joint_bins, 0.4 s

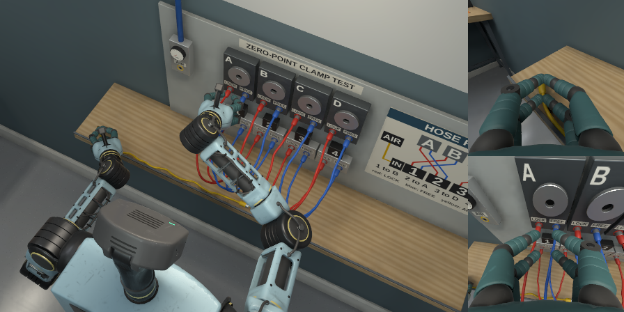R joints 78 -3 -59 87 19 -94 146, 596 84 323, 84 10 -53, 12 -99 0, 16, tips 19 -16 131, 19 16 131, -19 17 131, -19 -17 131. L joints -7 23 1 111 -31 -63 151, 515 459 34, 65 64 -41, 71 -71 0, 0, tips 19 1 131, 19 -8 132, -19 -12 131, -19 1 131. Torso joints 711. Base. Camera -240 -321 1559, 48 22 -85, 44 -90 2

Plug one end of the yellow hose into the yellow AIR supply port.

128 128 128 128 128 128 128 37 128 128 128 128 128 128 128 128 128 128 128 128 169 130 121 135 144 93 98 0 128 129 128 128 128 128 128 128 128 128 128 128 128 128 128 128
